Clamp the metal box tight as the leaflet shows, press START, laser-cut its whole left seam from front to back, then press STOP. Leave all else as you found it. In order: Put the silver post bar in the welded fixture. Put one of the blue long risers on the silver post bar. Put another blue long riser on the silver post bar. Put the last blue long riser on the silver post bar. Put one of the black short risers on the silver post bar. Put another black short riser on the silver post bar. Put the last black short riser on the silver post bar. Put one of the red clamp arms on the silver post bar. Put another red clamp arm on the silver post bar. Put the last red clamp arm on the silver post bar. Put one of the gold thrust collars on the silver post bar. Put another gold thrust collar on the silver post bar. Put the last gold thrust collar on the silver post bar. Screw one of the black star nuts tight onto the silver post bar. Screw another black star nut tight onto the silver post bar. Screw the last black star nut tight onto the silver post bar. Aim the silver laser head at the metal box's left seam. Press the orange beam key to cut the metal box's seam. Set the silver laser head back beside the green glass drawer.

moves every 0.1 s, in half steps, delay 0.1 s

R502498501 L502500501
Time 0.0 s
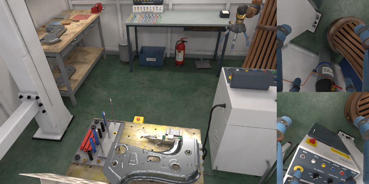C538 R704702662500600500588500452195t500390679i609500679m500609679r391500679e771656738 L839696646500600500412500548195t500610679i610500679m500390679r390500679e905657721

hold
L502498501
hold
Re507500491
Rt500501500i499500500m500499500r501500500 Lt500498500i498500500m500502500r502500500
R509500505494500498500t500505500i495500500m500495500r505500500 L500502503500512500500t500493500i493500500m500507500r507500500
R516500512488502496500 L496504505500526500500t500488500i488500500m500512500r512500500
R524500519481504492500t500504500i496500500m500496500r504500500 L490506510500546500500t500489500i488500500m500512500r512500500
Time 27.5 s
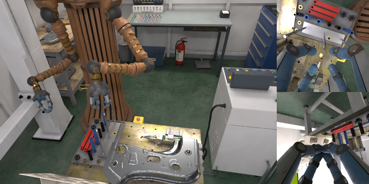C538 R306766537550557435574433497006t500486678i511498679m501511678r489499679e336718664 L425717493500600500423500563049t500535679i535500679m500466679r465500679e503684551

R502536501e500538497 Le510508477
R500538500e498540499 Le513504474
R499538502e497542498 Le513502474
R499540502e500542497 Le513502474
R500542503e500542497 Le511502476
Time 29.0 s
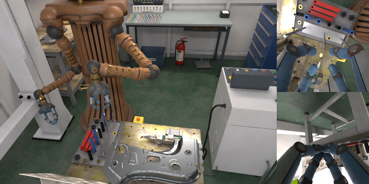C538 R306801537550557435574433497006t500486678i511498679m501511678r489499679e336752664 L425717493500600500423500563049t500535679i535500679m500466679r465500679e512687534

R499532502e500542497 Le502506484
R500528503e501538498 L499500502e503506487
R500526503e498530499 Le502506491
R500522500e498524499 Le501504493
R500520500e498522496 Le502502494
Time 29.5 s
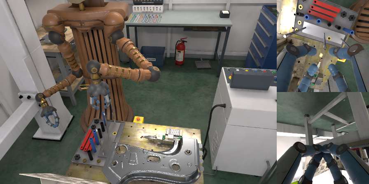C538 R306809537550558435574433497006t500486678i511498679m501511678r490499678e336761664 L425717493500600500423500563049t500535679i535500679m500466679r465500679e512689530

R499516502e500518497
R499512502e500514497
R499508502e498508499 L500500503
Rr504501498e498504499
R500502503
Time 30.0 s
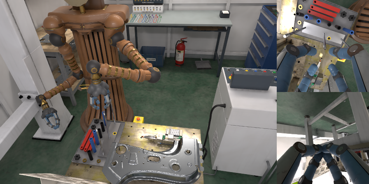C538 R306813537550557435574433497006t500486678i511498679m501511678r490499678e336764664 L425717493500600500423500563049t500535679i535500679m500466679r465500679e512689530

hold
hold
R500500500
hold
hold
Rt500503499
hold
hold
Rt500502499
hold
hold
L499498502
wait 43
Ri496500498
hold
hold
hold
hold
hold
L499522504e511494506
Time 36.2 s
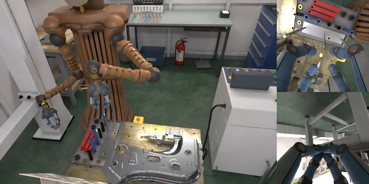C538 R306813537550557435574433497005t500486678i511498679m501511678r489499679e336764664 L425717493500600500423500563049t500535679i535500679m500466679r465500679e512689530

L498548509e526484513
L500560510e532474515
L500562510e530466514
L499566507e527462511
L498570506e525466510
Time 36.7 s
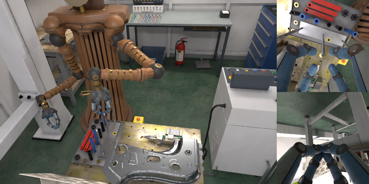C538 R306813537550557435574433497005t500486678i511498679m501511678r489499679e336764664 L425734495501600500423501563049t500535679i535500679m500466679r465500679e519682533

L499572504e513498510
L500570503e506526512
L499558502e506530512
Rt500501499m500496498 L499540502
L500520503499500502500
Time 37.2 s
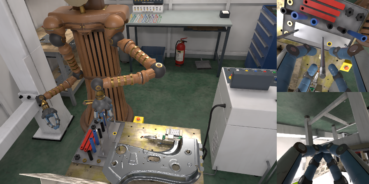C538 R306813537550558435574433497006t500486678i511498679m501511678r489499679e336764664 L425751495500600500423500563049t500535679i535500679m500466679r465500679e521685535

hold
Rt500502499
hold
Lt500497500i497500500m500502500r502500500
Lt500495500i495500500m500505500r505500500
L499498502t500495500i494500500r505500500
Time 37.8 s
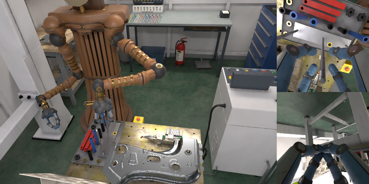C538 R306813537550557435574433497006t500486678i511498679m501511678r490499679e336764664 L425752495500600500423500563046t500532679i533500679m500467679r467500679e521686536

Lt500495500i494500500m500505500r505500500
Lt500495500i494500500m500505500r506500500
Lt500495500i494500500m500505500r505500500
Lt500495500i494500500m500505500r506500500
Lt500495500i494500500m500506500r506500500
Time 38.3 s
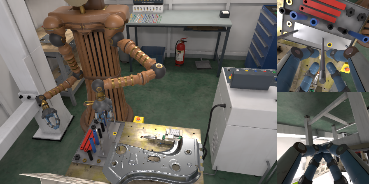C538 R306813537550557435574433497006t500486678i511498679m501511678r490499679e336764664 L425752495500600500423500563031t500525679i524500679m500474679r474500679e521686535

Lt500495500i494500500m500506500r506500500
Lt500495500i494500500m500506500r506500500
Lt500495500i494500500m500506500r506500500
Rm499496498 Lt500495499i493500499m500506499r506500499
Lt500494499i493500499m500506499r506500499
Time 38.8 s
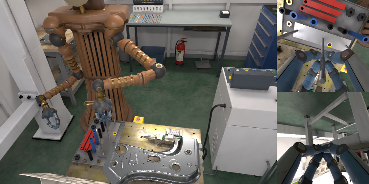C538 R306813537550557435574433497006t500486678i511498679m501511678r490499679e336764664 L425752495500600500423500563015t500517679i516500680m500483679r483500679e521686535

Lt500495500i493500499m500506499r506500499
Lt500496500i499500499m500505500r505500500
Lt500498498i493500496m500505497r505500497
Lt500490493i481500488m500517489r517500489
Lt500483488i471500480m500527481r526500481
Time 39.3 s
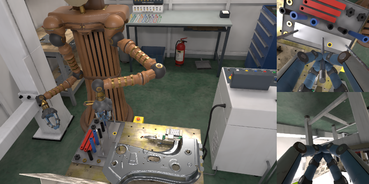C538 R306813537550557435574433497006t500486678i511498679m501511678r490499679e336764664 L425752495500600500423500563007t500513678i514500679m500486679r487500679e521686535

Lt500486492i476500485m500522486r521500486
Lt500487492
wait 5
L499496502
hold
hold
L499494502
Ri496499498
L499490502t500486491i476499484m501522485r522500485
L500486503t500484490i473499482m501525483r525500483
L502478501t500482488i470499479m501528480r528500480
L504468501t500481487i469499478m501529479r529500479
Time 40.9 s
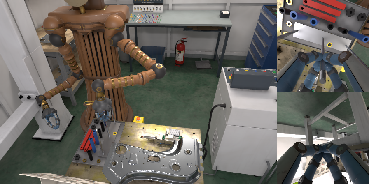C538 R306813537550558435574433497006t500486678i511498679m501511678r490499679e336764664 L426751495500600500423500563006t500512678i513500679m500487678r487500678e521685536

L508456499500504500500i468500477m500529478
L515450497500508500500m500529479
L525434491500512500500e516460502
L534430489500516500500e522454507
L544432484498522499500e521460512
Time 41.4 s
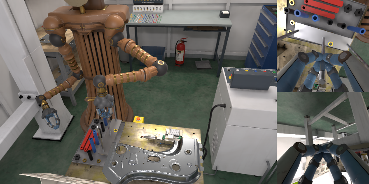C538 R306813537550558435574433497006t500486678i511498679m501511678r490499679e336764664 L431739493499600500429499570005t500512677i512500679m499487678r487501678e525678537

L553438478500528497500e528460517
L561442474501534498500e529458521
L566448471500540500500e529466525
L570456469498546499500e527470527
L569462468498550499500e524472524
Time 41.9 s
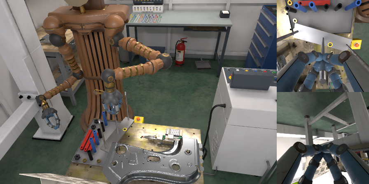C538 R306813537550558435574433497006t500486678i511498679m501511678r490499679e336764664 L449727485499600500457500590005t500512677i512500679m499487678r487501678e534670544

L567470467501552498500e521478522
L565474467500554497500e516482518
L563480466498556499500e515486517
L560484466498556499500e510484510
L558488469498554499500e508486509
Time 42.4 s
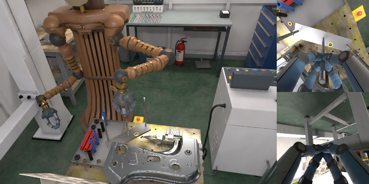C538 R306813537550558435574433497006t500486678i511498679m501511678r490499679e336764664 L467724475499600500508500600005t500512677i512500679m499487678r487501678e538666550

L555492469498552499500e505494507
L552498470498548499500e505496507
L548506472498544499500e502496501
L543512475498536499500e498506499
L537518479498530499500e498506499
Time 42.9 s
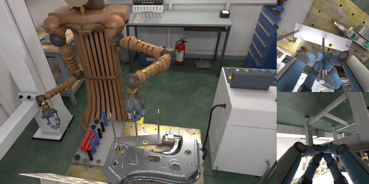C538 R306813537549558435574433497006t500486678i511498679m501511678r490499679e336764664 L482728466499600501550500587005t500512677i512501679m500487678r487500678e540667552

L529526482498524499500e497512498
L524528486498518499500e497514498
L516528490498512499500e495516496
L511524493498506499500e495514496
L507520498498502499500e497510498
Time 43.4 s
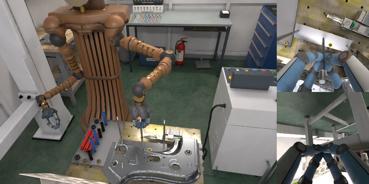C538 R306813537549558435574433497006t500486678i511498679m501511678r490499679e336764664 L488739461500600501563500578005t500512677i512501679m500487678r487500678e539671552

L504514501498502499500e497510498
L502508501e497510498
Ri496500498 L499500502e498504499
L498494503e497500495
L498490503e497498495
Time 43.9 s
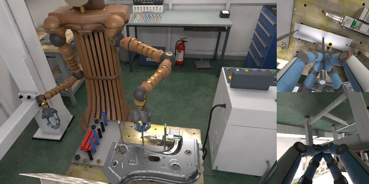C538 R306813537550558435574433497006t500486678i511498679m501511678r490499679e336764664 L489745461500600500564500577005t500512677i512500679m500487678r487501678e539674553

Le497500495
Le498498496
hold
hold
hold
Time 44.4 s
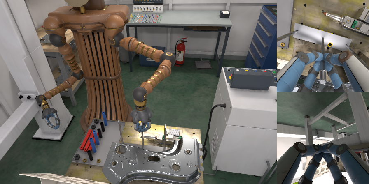C538 R306813537549558435574433497006t500486678i511498679m501511678r490499679e336764664 L489745461500600500564500577005t500512677i512500679m500487678r487501678e539674553

hold
hold
hold
hold
hold
